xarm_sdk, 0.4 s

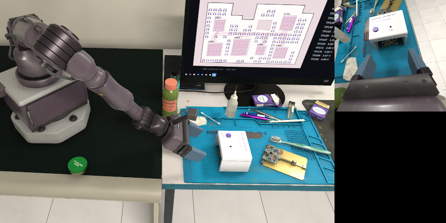R 442 214 64, 60 60 -53, 71 -71 0, 80. Camera 765 -265 717, -50 53 -68, 71 70 3
arm.set_servo_cartesian([441.6, 213.9, 64.2, -180.0, -57.7, 45.0])
arm.set_gripper_position(723)

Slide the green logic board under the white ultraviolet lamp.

arm.set_servo_cartesian([435.5, 208.0, 84.1, -180.0, -54.0, 44.9])
